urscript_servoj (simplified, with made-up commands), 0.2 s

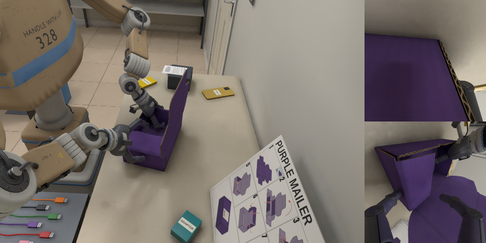R joints 57 50 -117 122 19 -32 37, 352 -118 108, 55 60 -58, 14 62 77, 80, tips 0 -60 146, 0 37 139. L joints 58 6 -105 84 -53 -64 62, 403 86 3, 57 3 -82, 4 100 7, 6, tips 0 12 129, 0 -10 129. Torso joints 585. Base. Camera 450 -689 702, 2 75 -66, 100 2 6
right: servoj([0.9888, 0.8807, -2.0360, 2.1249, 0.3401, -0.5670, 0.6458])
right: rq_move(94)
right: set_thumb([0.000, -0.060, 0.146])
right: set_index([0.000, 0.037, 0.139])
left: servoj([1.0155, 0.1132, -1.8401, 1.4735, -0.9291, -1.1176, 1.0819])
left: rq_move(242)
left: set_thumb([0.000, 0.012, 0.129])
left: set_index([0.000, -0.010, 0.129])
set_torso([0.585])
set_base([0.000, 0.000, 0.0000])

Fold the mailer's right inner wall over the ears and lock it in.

right: servoj([0.9740, 0.8751, -2.0352, 2.1129, 0.3560, -0.5659, 0.6391])
right: rq_move(111)
right: set_thumb([0.000, -0.052, 0.147])
right: set_index([0.000, 0.035, 0.146])
left: servoj([1.0122, 0.1071, -1.8506, 1.4602, -0.9163, -1.1161, 1.0777])
left: rq_move(255)
left: set_thumb([0.000, 0.008, 0.127])
left: set_index([0.000, -0.005, 0.127])
